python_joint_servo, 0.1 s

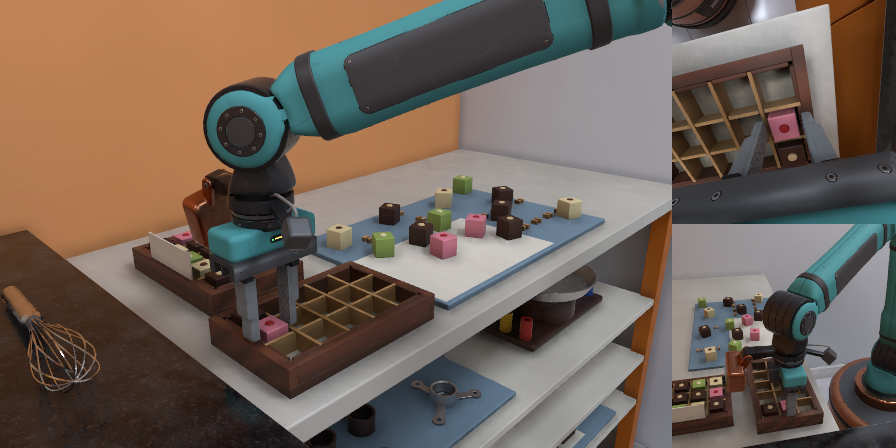R joints -53 9 101 0 70 36, 466 536 49, 0 0 -100, -29 96 0, 41. Camera -91 720 371, 85 -41 -34, -45 -89 -3
arm.servo_j([-0.925, 0.156, 1.763, -0.004, 1.217, 0.631])
arm.gripper.move(0.041)

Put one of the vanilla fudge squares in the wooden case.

arm.servo_j([-0.924, 0.152, 1.752, -0.004, 1.232, 0.631])
